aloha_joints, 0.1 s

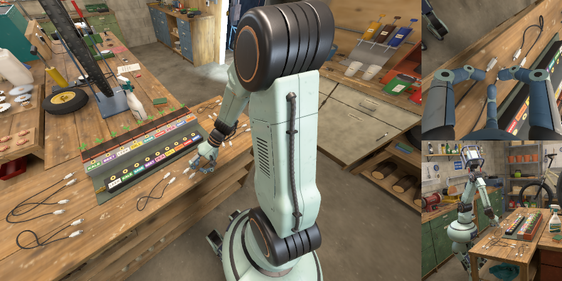R joints 19 18 132 53 50 -94, 318 34 925, 1 61 -79, 87 38 31, 25, tips 0 -21 132, 18 10 133, -18 10 133. Torso joints 266. Base. Camera 34 164 1510, 50 -37 -78, -60 -80 0
[0.337, 0.315, 2.307, 0.933, 0.876, -1.638, 0.18, 0.000, -0.021, 0.132, 0.018, 0.010, 0.133, -0.018, 0.010, 0.133, 0.266, 0.000, 0.000, 0.000]

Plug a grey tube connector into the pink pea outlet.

[0.274, 0.326, 2.323, 0.973, 0.831, -1.641, 0.18, 0.000, -0.020, 0.133, 0.018, 0.010, 0.133, -0.018, 0.010, 0.133, 0.266, 0.000, 0.000, 0.000]
